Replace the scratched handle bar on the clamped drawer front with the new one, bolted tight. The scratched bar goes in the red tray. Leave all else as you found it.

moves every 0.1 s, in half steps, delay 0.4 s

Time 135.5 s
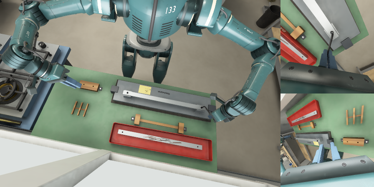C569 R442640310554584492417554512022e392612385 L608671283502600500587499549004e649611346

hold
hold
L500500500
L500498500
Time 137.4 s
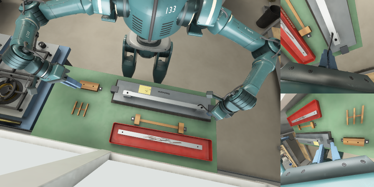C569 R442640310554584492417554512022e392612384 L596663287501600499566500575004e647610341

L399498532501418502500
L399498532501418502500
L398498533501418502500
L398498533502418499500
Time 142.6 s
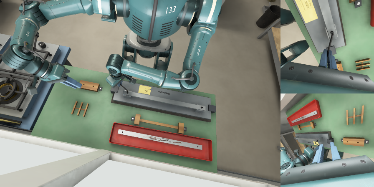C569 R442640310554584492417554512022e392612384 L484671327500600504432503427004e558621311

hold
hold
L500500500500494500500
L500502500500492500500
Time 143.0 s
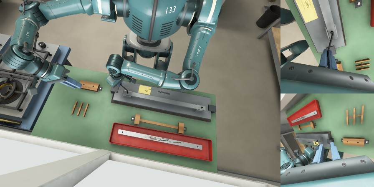C569 R442640310554584493417554512022e392612384 L484671327500600504432503426004e558621311

L501502502500500500500
L503502505502508499500
L507502507502518499500
L509502511500524500500
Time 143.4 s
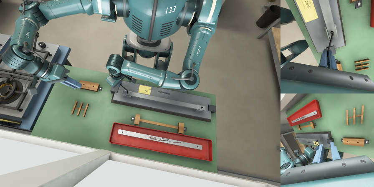C569 R442640310554584492417554512022e392612384 L483671327499600504435502424004e558621311

L515502512501530502500
L516502514501534502500
L515502512502534499500
L515500509502532499500
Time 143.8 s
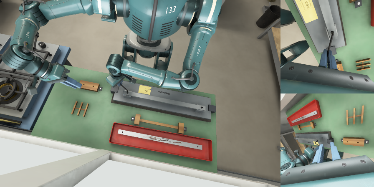C569 R442640310554584492417554512022e392612384 L484671328500600504428503431004e558621310

L512500507502520499500
hold
hold
L501500502
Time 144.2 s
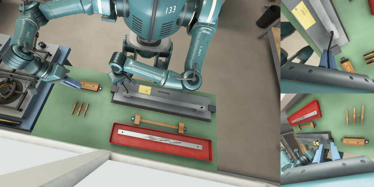C569 R442640310554584492417554512022e392612384 L487671330501600504413502450004e560620310

L502500503500502500500
L510500505500518500500
L518500510500534500500
L528500510500552500500
L536500508502566499500
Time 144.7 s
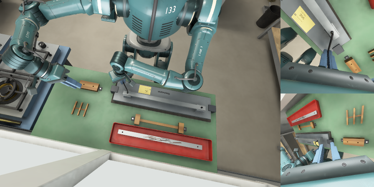C569 R442640310554584493417554512022e392612384 L488671331501600504410503456004e561620310

L543500503501578497500
L548500497499588498500
L550500489499594498500
L549500480499596498500
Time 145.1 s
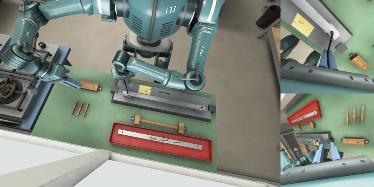C569 R442640310554584492417554512022e392612384 L492671332501600503401502483004e565619308

L546502472497596499500
L541502464497598499500
L535500458496598498500
L526500452496596498500
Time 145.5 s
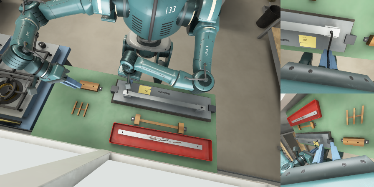C569 R442640310554584492417554512022e392612384 L501671331503600503411501545004e573616306

L521502444496598500500
L511502440496598500500
L500502438496594500500
L491502439494592502500
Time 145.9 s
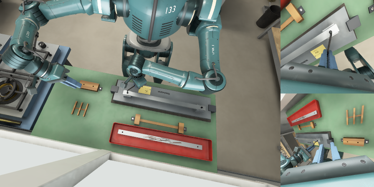C569 R442640310554584492417554512022e392612385 L508671324504600501459501591006e580612305

L481504438495590503500
L473504444495584503500
L466502451495580503500
L462502456494576506500
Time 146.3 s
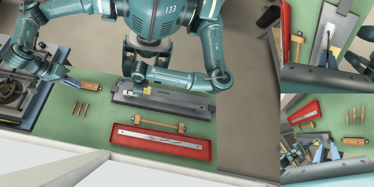C569 R442640311554584492417554512022e392612384 L510671315503600499526500597007e583609305

L457502463494570506500
L453502468494566506500
L450502475497562507500
L451502479498558508500
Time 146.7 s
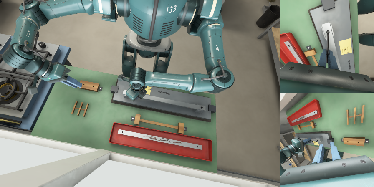C569 R443640310554584492417554512022e392612384 L507671307503600499575499566008e580607304

L450502485498554508500
L450502489498548508500
L458502494498532508500
hold
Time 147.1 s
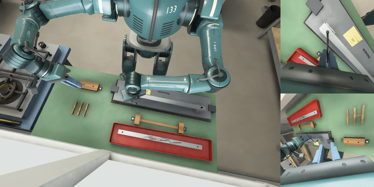C569 R443639310554584492417554512022e392612384 L502671303502600498596498528008e575607305

hold
hold
L478502500497484509500
L488502500497464509500
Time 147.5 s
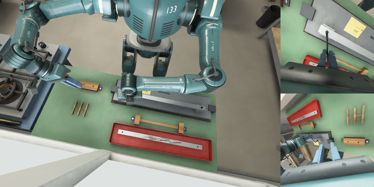C569 R443639310553584492417554512022e392612384 L500671302502600498600498504009e572606305

L498502501500458507500
L506502506502460506500
L509502506501470504500
L506502506499482503500
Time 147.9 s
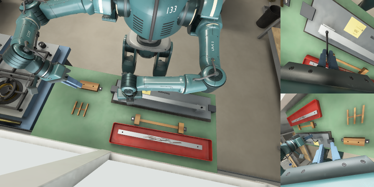C569 R443640310554584492417554512022e392612384 L500671302501600497599499514007e574606305

L503502505500490500500
hold
hold
hold
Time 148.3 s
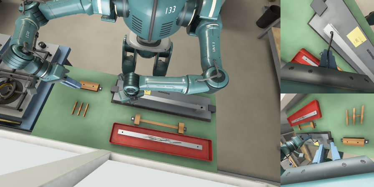C569 R442640310554584492417554512022e392612385 L501671303499600496592502539004e577607304

hold
L498500501
hold
L498496501
L498492501
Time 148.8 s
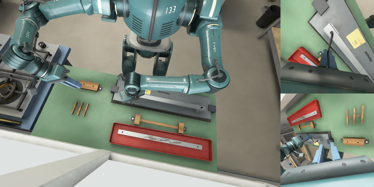C569 R442640310554584492417554512022e392612384 L502671303499600496591502542004e577607304

L498490501
L498492501
hold
L502498499
hold
